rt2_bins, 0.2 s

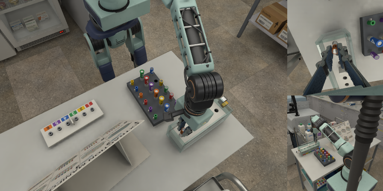R 697 -90 117, -1 0 -100, -100 -2 1, 14. Base. Camera 839 -354 792, -43 28 -86, 54 84 0

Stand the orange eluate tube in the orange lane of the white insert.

0 128 128 113 128 128 128 235 128 128 128
